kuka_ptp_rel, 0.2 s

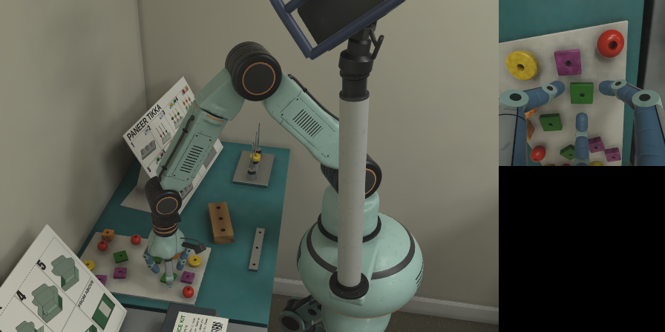R joints -38 31 113 -10 30 -19, 338 283 36, 0 0 -100, 41 91 0, 51, tips 0 -34 146, 29 17 147, -29 17 146. Torso joints 269. Base. Camera -152 996 978, 30 -76 -58, -92 -39 4

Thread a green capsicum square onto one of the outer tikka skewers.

PTP_REL {A1 0.07, A2 1.10, A3 -0.06, A4 -0.33, A5 -1.03, A6 0.31}
GRIP(51.1)
